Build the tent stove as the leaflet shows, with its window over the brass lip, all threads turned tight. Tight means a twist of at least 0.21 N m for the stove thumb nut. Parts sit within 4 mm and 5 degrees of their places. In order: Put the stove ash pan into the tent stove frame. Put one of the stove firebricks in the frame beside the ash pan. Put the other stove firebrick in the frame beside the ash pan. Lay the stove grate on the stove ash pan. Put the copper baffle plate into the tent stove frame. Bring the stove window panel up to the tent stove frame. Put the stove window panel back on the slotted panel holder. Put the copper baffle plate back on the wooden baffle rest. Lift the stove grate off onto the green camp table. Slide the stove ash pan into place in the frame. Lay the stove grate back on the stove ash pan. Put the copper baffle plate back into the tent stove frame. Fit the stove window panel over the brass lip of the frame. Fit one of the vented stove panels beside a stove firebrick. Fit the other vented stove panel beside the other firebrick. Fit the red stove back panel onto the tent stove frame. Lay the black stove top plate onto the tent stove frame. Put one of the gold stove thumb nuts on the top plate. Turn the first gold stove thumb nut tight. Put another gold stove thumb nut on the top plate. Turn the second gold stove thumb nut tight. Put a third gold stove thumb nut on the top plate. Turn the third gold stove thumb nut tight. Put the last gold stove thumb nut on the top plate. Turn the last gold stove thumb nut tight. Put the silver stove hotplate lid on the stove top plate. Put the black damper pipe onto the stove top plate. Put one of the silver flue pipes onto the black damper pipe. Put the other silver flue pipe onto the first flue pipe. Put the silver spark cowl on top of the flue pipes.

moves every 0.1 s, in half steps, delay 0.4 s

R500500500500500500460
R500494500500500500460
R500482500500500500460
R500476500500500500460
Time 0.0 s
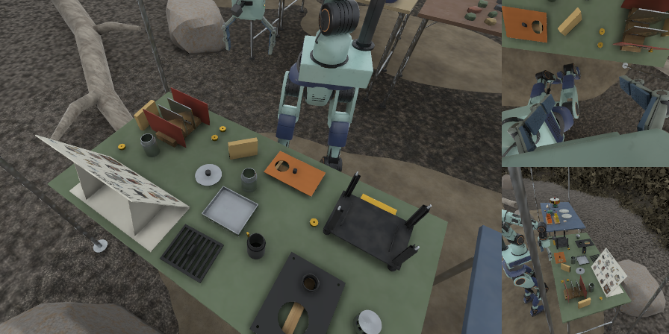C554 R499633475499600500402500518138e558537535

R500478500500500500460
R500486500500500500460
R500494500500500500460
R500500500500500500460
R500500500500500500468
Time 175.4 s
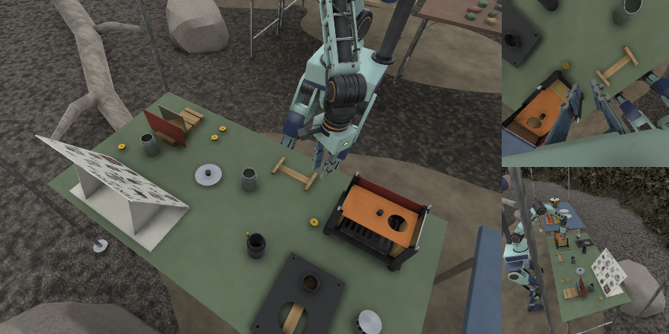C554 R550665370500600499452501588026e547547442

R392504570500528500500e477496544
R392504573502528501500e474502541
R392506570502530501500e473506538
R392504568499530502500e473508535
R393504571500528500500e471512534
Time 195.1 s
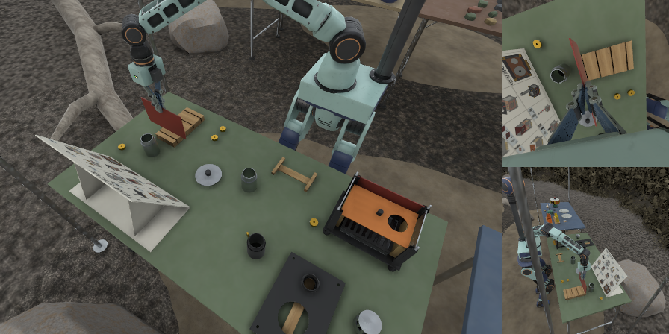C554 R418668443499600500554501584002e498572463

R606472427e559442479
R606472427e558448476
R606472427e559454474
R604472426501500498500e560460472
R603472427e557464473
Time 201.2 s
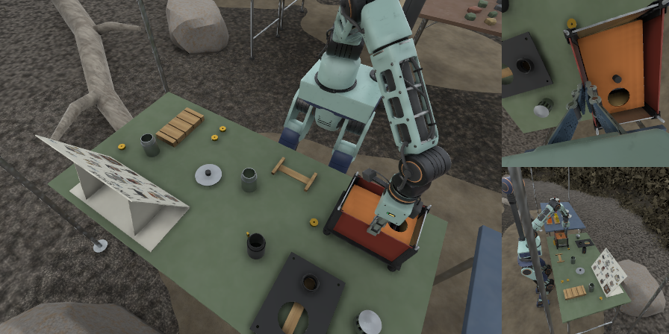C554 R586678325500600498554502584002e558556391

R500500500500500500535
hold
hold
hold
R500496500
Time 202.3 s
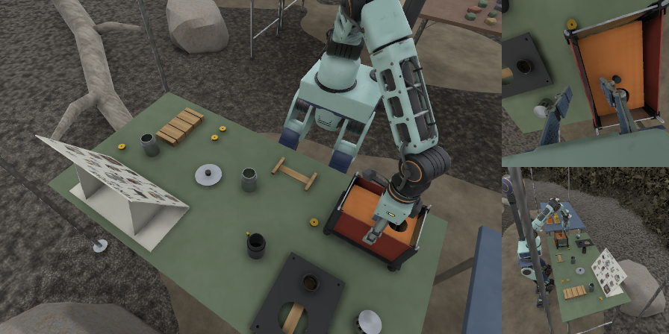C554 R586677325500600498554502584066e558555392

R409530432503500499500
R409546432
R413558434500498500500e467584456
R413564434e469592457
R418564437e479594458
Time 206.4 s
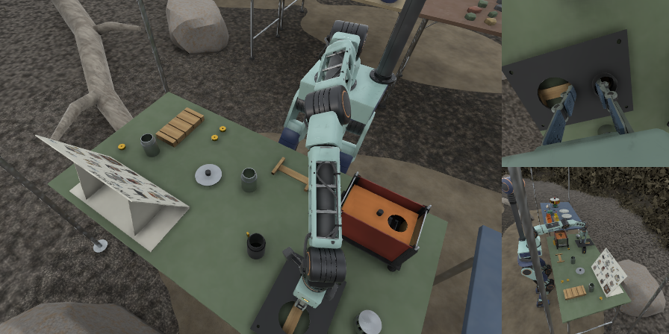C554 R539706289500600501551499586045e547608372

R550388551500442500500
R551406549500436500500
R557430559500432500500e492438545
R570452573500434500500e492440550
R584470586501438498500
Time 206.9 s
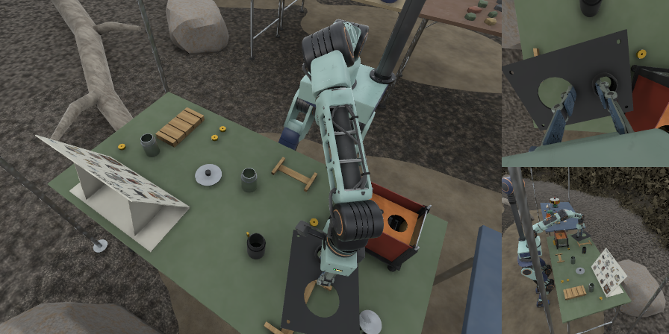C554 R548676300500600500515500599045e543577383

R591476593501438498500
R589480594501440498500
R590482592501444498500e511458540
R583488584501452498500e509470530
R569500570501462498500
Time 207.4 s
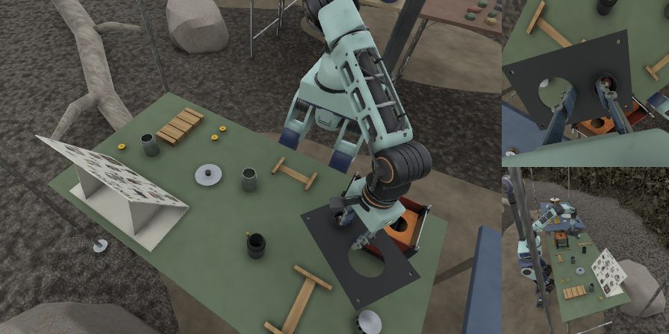C554 R566661317499600500455500589045e542559396

R547512549501476498500
R526520525
R510518507
hold
hold
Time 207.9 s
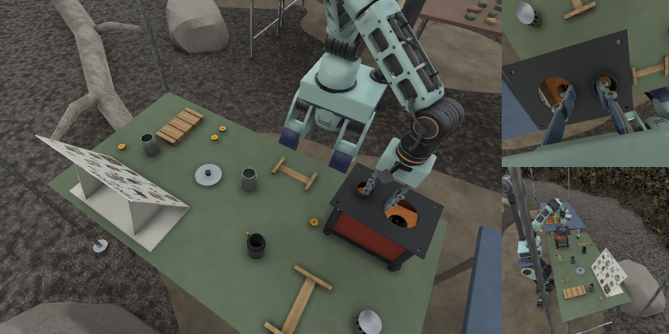C554 R588660340499600500418499557045e546548405

hold
hold
R500494500499500497500
hold
hold
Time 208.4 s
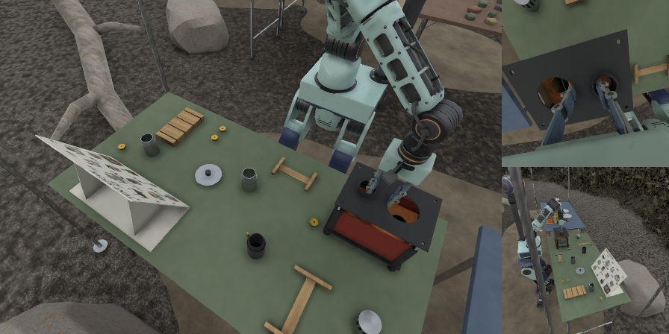C554 R591664344499600500416499554045e547549404

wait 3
R499492502
hold
R501492503
hold
hold
R502502501498500499500
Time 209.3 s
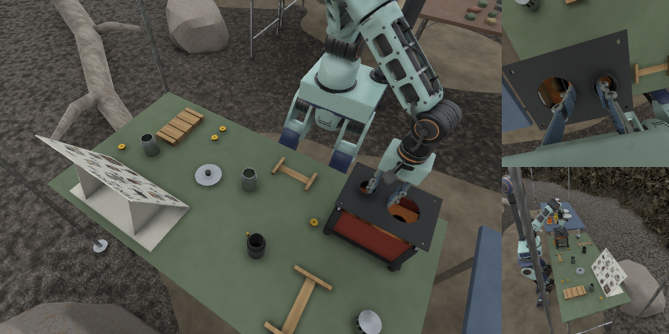C554 R591665343500600500416500554045e547549404

R502510501
R502516501
R500516500
R500518500
R500518500
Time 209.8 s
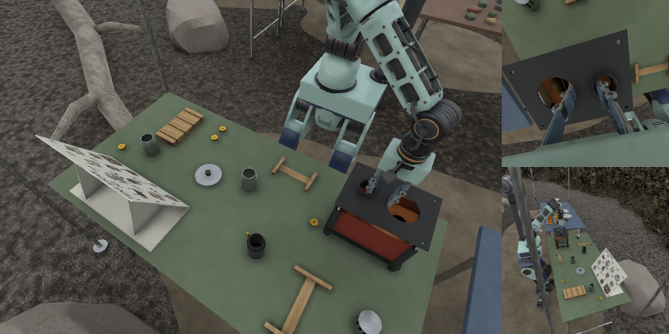C554 R591665344500600500416500554045e547549404

R502516501
R502512501498500499500e497512489
R499506502
hold
hold
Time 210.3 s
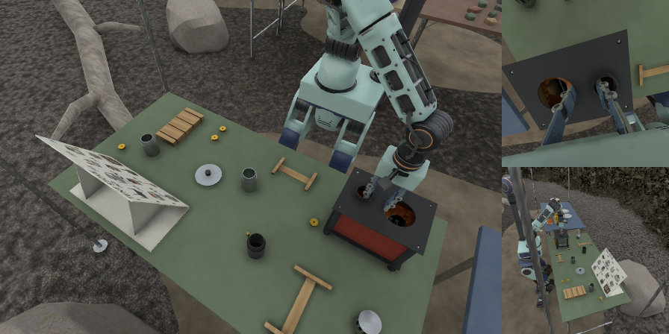C554 R591672344500600500416500554045e547552400

R499502502500500500514
hold
hold
hold
R500492500
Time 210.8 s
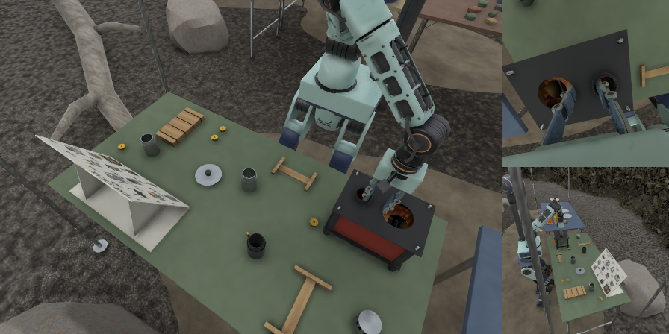C554 R592674344499600500416500554045e547553399

R500476500
R497454501
R495434504
R481436519500502500500
R457458543500506500500e485462564
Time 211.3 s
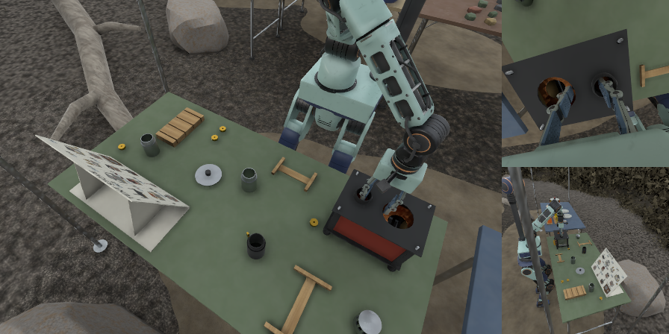C554 R592674344499600500416500554059e547553399

R433484564500510500500e478464577
R418506579500512500500e480466582
R413520585503514499500
R413524585503516499500
R411528584502518501500
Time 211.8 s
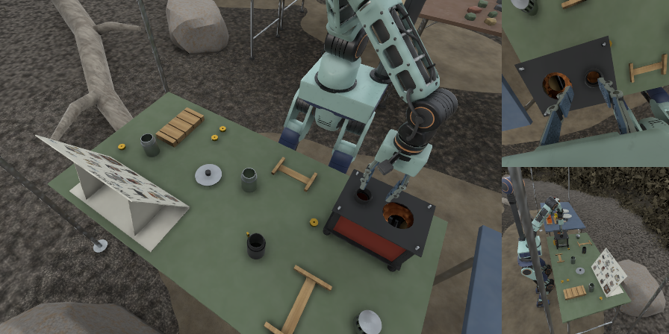C554 R587660348499600499417500556059e546544411

R413530585500518500500e495482565
R413530585500518500500e491488561
R411532584502518501500e492492554
R414532584502520501500e492496545
R414532584502520501500e490498545
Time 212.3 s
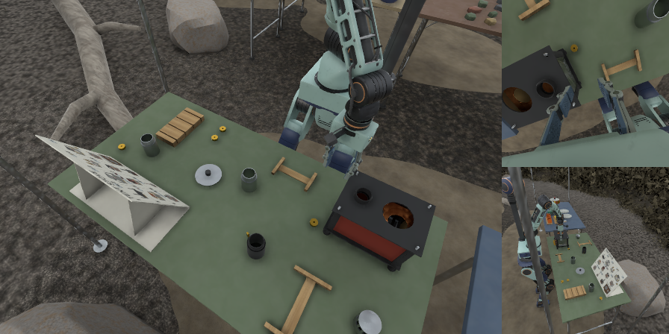C554 R563665370500600499425500567059e542536432

R412530583501520503500e485502542
R413532581501520503500
R412532583502520501500
R412532583500520500500
R412532583499520502500
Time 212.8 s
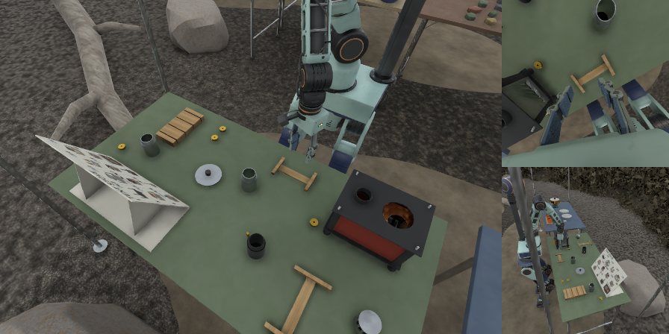C554 R539674394500600499438501579059e539534447

R412532583501520503500e466522548
R410532582502520501500
R410532582502520501500
R409532583501518503500
R409532583501516503500e468538553
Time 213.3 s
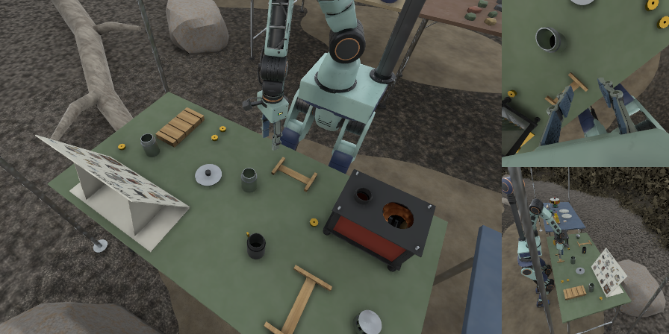C554 R515683416501600498454502589059e531538459

R410532582502516501500e468542558
R414530579502514501500e470544552
R422528572501512503500e476540546
R435524559501510503500e482534535
R449518546e485528524
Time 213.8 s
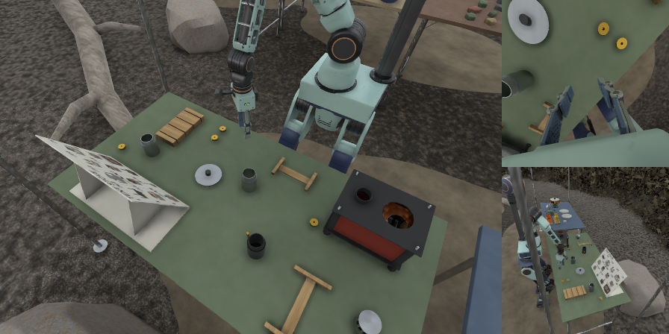C554 R491692439501600499470502595059e521547475

R465510529502504501500e490518515
R480506517
R492502507
hold
hold
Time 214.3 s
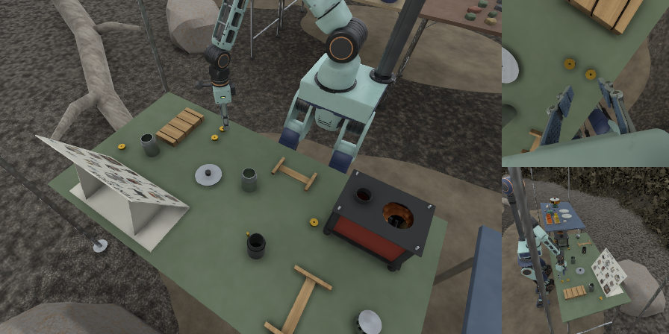C554 R472699457501600499480501598059e515558487

hold
hold
hold
R500500500499494502489
R500502500499486502500
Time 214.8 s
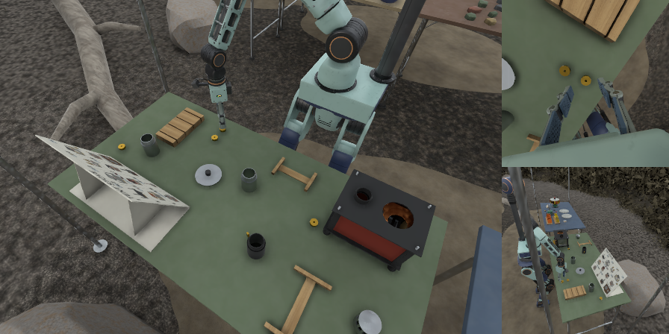C554 R470699459500600500481501598059e514559488

R499508502502480501500
R499518502502478501500
R500536500500486500500
R500548500
R498546499
R500534500e483522498
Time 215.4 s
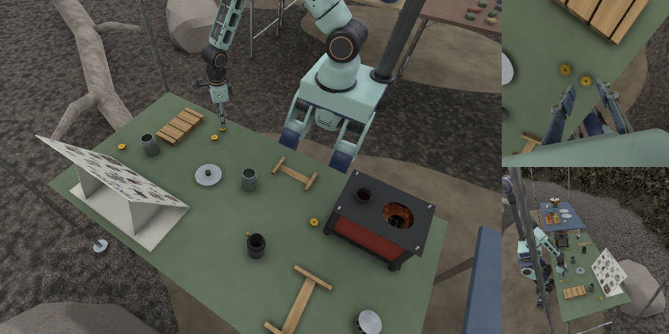C554 R470700459500600500472500596048e513560489

R500518500e492514503
hold
hold
hold
R500500500500500500466
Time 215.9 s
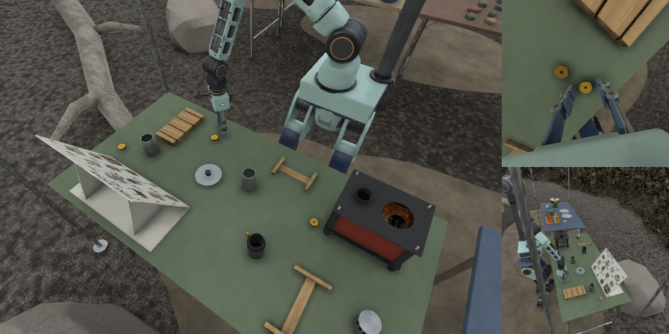C554 R470711459500600500466500594048e508567488

hold
hold
hold
hold
hold
R500498500
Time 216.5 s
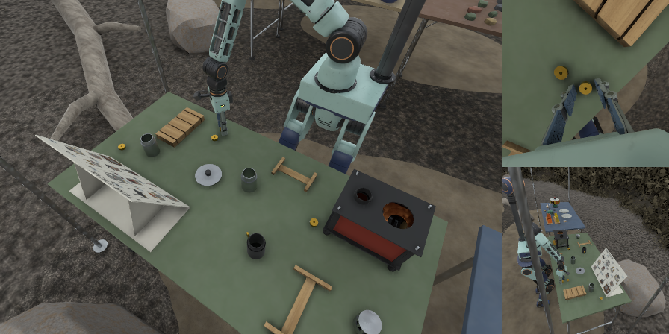C554 R470711459500600500467500594041e507567488

R503482499
R506464497500498500500
R522450484500492500500
R541442469500482500500
R563446452500468500500
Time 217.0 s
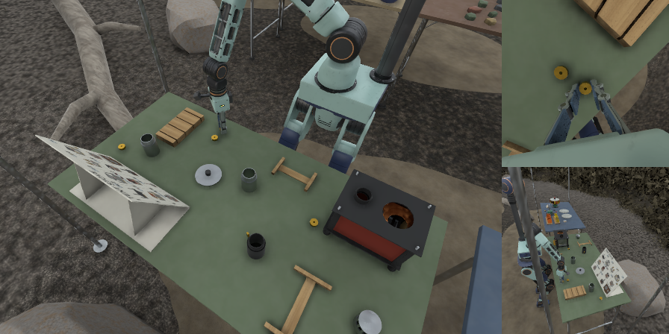C554 R470711459500600500467500594027e508567488

R583452435500456500500e537448472
R592458426501448498500e535452468
R594458427501442498500e534458466
R597458426499436497500e535460467
R595458426499434497500e536464469
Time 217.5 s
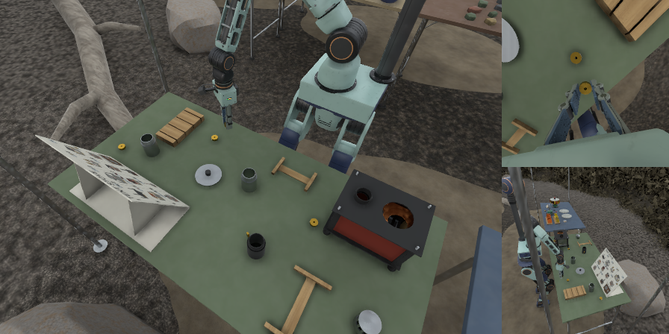C554 R478698453499600500454500589027e516555485

R595458426499430497500e534470473
R595458426498428499500e531474475
R595458426498426499500e527478478
R584462429501432498500e515490481
R551476454500458496500e499500493
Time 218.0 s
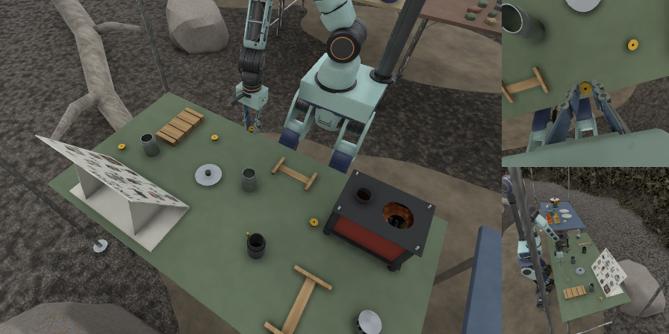C554 R504687433499600500414499551027e526543475

R517490480e492504503
R500500496497498496500e492506507
Re498504504
hold
hold
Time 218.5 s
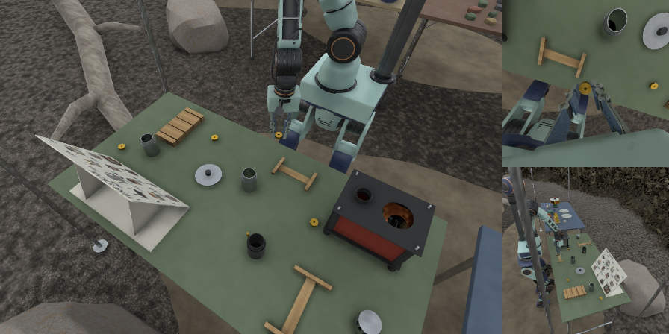C554 R526677415499600501400499495027e533537468

hold
hold
R506498488500494500500
R517494473500486500500
R529482449500476500500
R541470431500468500500e488504471
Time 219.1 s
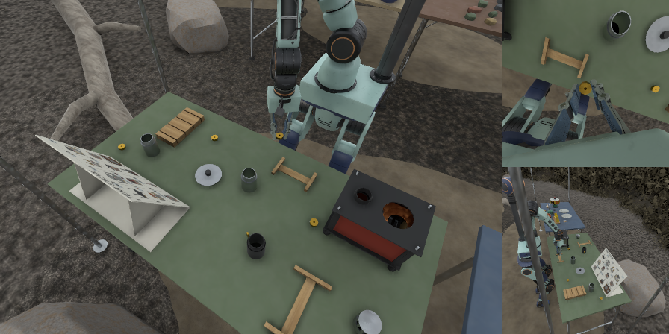C554 R526677415500600500400500494027e532538469

R557460417500454500500e481508463
R568456409498440499500e476512456
R581452409498432499500e473516448
R589454416498428499500e474520441
R598454425498426499500e480520435
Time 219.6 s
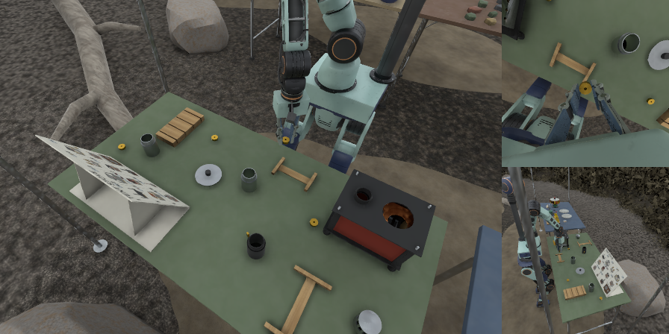C554 R532673405500600501402500478027e531538464

R605456433499426497500
R609458446501432498500
R608464457500440500500
R598480468498452499500
R580496476499466497500
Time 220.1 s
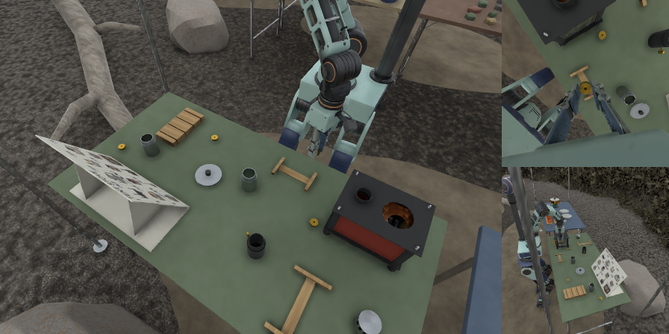C554 R554660382499600500434499425027e525542449

R548514486499482497500e506514454
R521524495
R504518497
R500506500
hold
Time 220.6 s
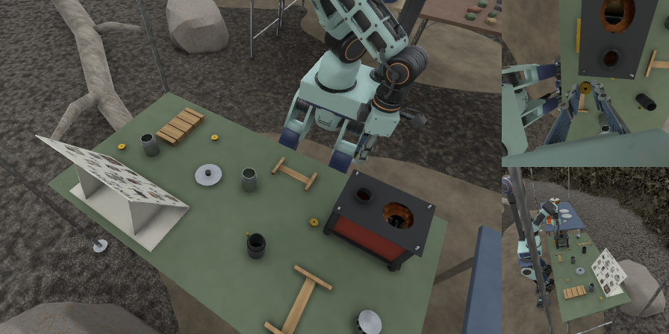C554 R582653371499600500479500402027e529544429

hold
hold
hold
hold
R500516500
R500532500
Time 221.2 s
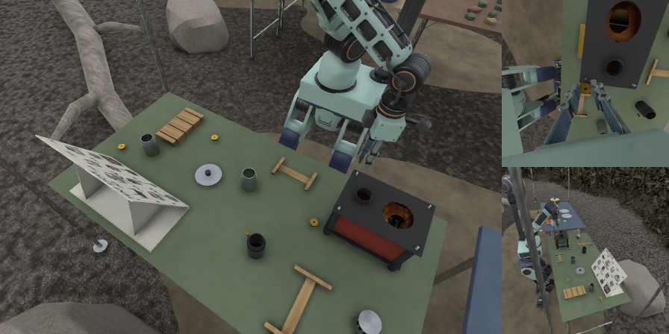C554 R584657370500600500482500402027e529546425

R500536500502500501500
R502530501
R502524501
R499518502
R500516500
R500516500
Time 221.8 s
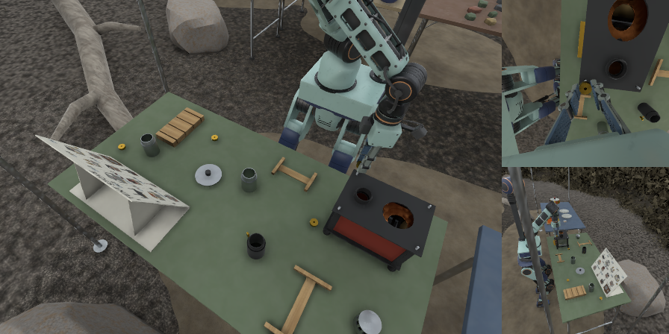C554 R584663370499600501482500402027e530547422

R500516500
R500512500
R500506500
R500502500
hold
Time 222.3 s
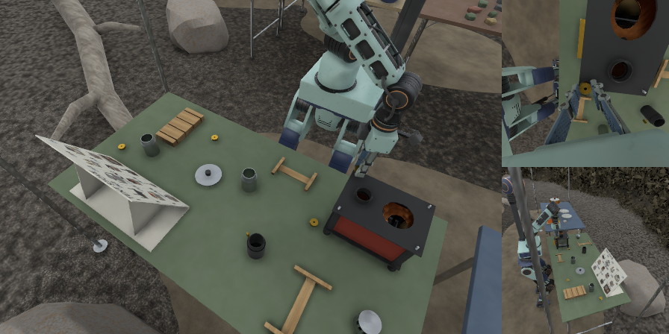C554 R584668370499600501482500402027e530549418

hold
R500504500500516500500e503500499
R500510500500534500500
R500508500499552502500
R500504500499568502500
R499504502499584502500e536474505
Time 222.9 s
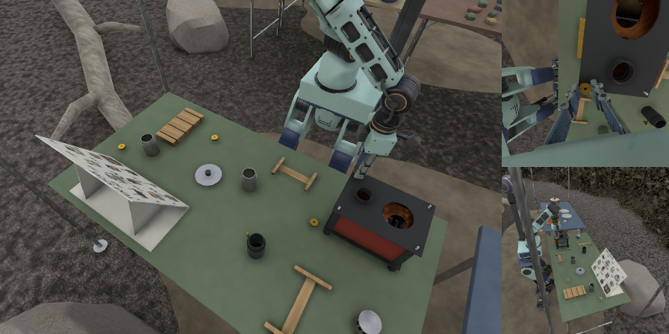C554 R584669370499600501482500402027e531549417

R499504502500596500500
R499504502500602500500
R499504502501602503500
R499504502501602503500e547478504
R499504502501602503500
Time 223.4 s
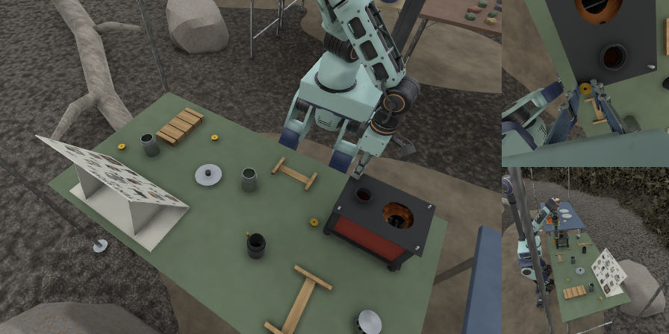C554 R584670370499600500435499424027e537545418

R499504502499604502500
R499504502499602502500
R499504502501600503500e533490501
R499504502502602501500
R499504502500602500500
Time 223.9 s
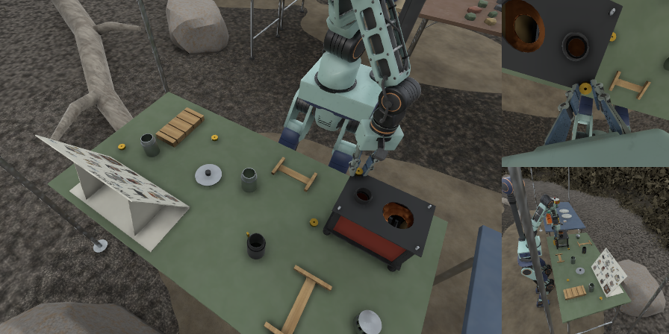C554 R584670370499600500400499509027e549538420

R500504500499602502500
R500504500501600503500
R500504500501600503500e526496498
R500504500501602503500
R500504500499600502500
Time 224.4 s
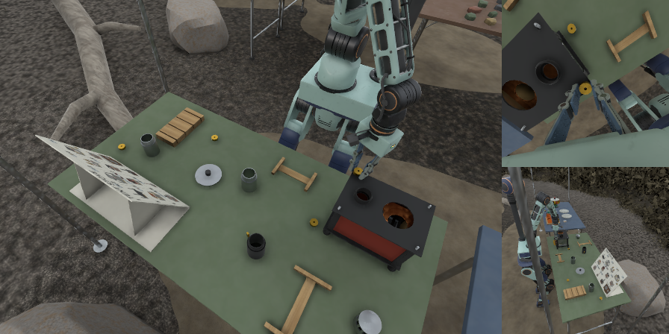C554 R584670370500600500448500586026e559534422

R500504500499584502500
R500504500500564500500
R500504500500536500500
hold
hold
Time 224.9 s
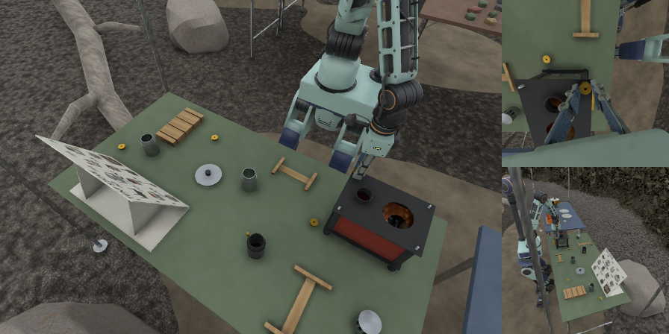C554 R584670370499600500538500592026e567532422

R500504500500496500510
R500504500500490500500
R500502500500476500500
R500500500500458500500
R500500500500430500500e478504495
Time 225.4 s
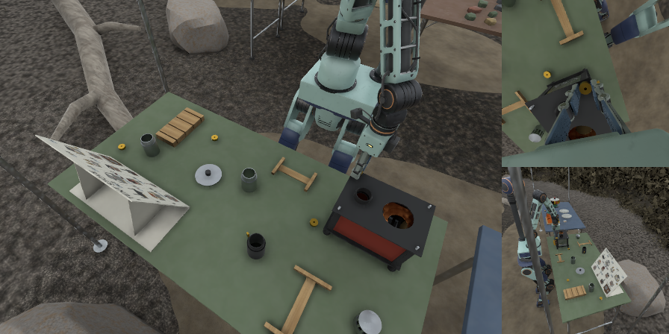C554 R584670370499600500564500577026e569532423

R500500500500408500500
R499500502501398498500
R500500500501396498500
R500500500501396498500
R500500500501396498500e466510496
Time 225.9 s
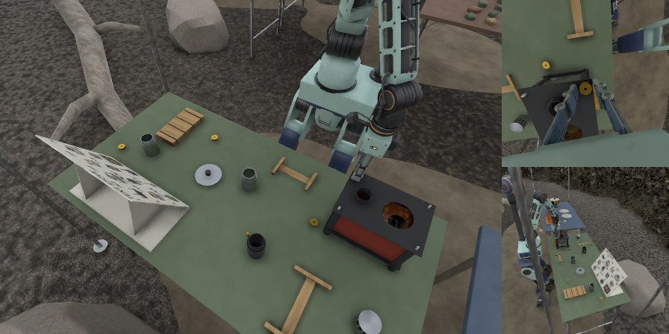C554 R584671370499600500536500593037e567533422

R500500500501398498500
R500500500501396498500
R501500498500396500500e460514495
R500500500500398500500
R500500500501398498500
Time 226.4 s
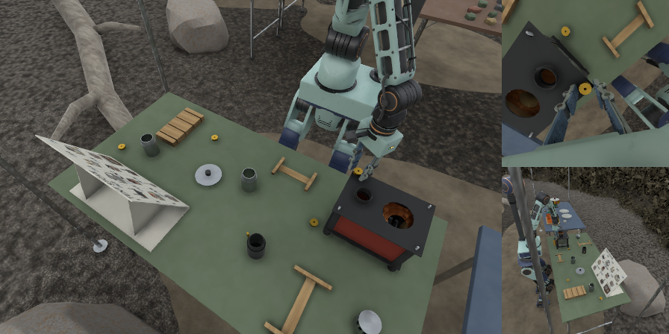C554 R584671370499600500444499583037e559534421

R500500500501398498500
R500500500501396498500e450524492
R500500500501396498500
R500500500501396498500
R500500500501396498500e451532490
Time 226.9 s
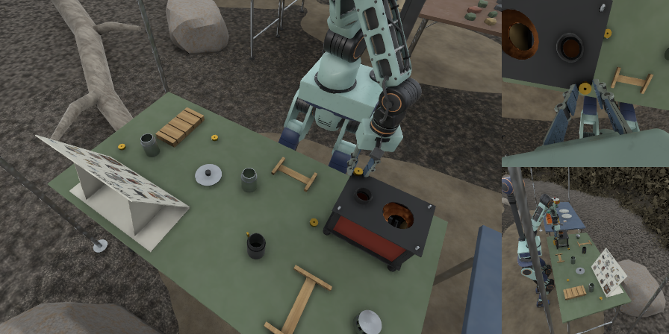C554 R584671370499600500400499501037e549538420

R500500500501396498500
R500500500500398500500e451538490
R500500500498396499500
R500500500501396498500
R500500500501396498500
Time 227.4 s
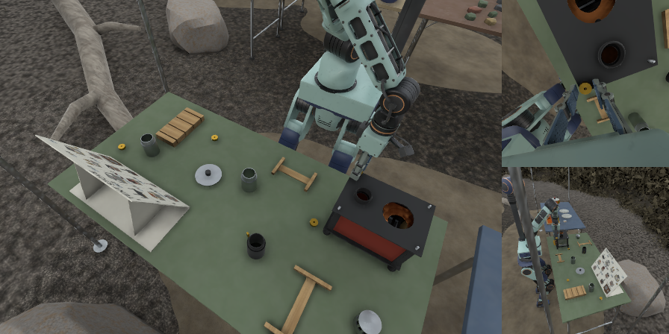C554 R584671370499600501443500418037e536546417

R501502498500400500500
R500502500500414500500e471536491
R500500500500432500500
R500500500500462500500
hold
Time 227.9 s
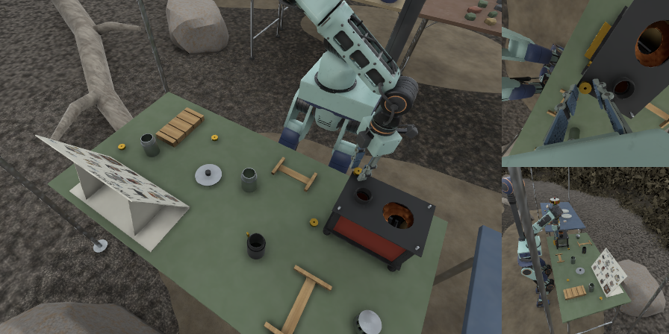C554 R584671370499600501536501407037e524556415

hold
hold
R500500500500500500477
hold
hold
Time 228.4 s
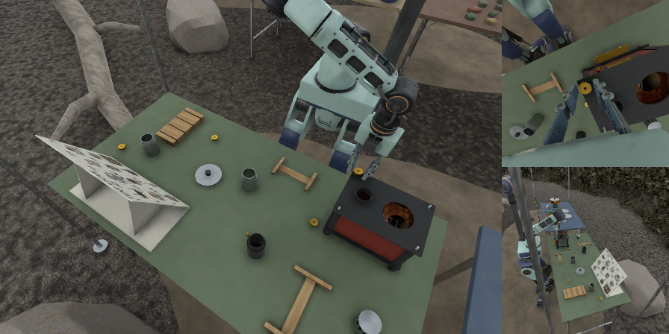C554 R584671370499600500577501436037e519562413

R500500500
R500500500500504500500
R500500500500524500500
R500500500500548500500e509484505
R500500500500574500500
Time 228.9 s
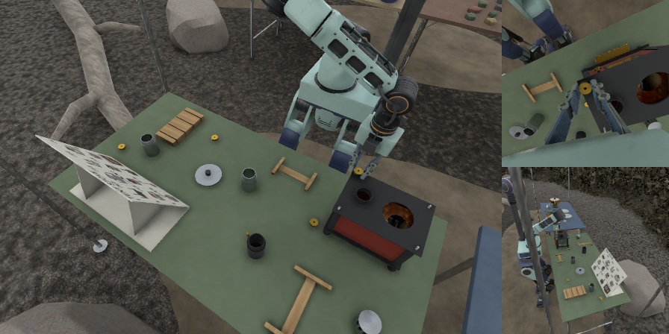C554 R584671370499600500577501436027e519562413

R500500500500594500500
R500500500499602502500e537460510
R500500500499602502500
R500500500499602502500
R500500500499604502500e546462506
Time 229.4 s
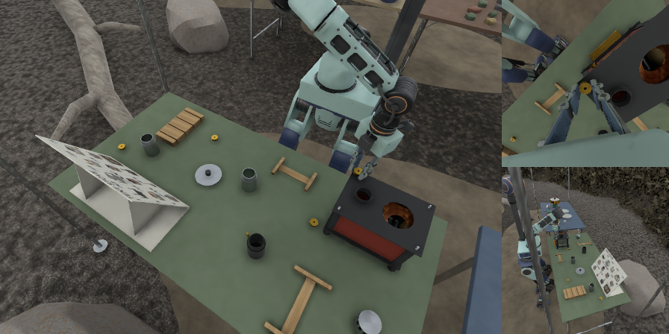C554 R584671370499600501543501410026e522558414

R500500500501604503500
R500500500499602502500
R500502500499602502500
R500502500499602502500e546474506
R500502500501604503500
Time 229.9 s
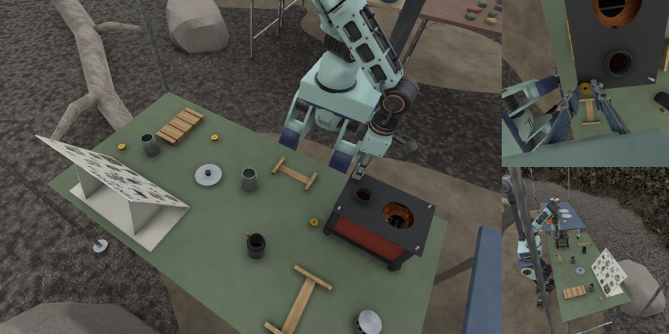C554 R584671370499600500450500413026e533548417

R500502500501604503500
R500502500499602502500
R500502500499604502500e542484506
R500502500501604503500
R500502500501602503500
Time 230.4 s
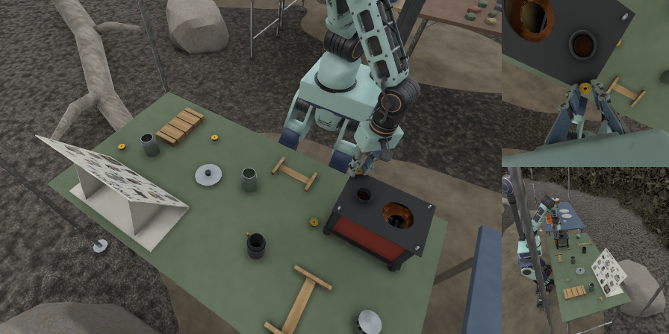C554 R584671370499600501400499491026e546539419

R500502500501602503500
R498502499499604502500e530492502
R498502499499602502500
R498502499501604503500
R497502501501604503500
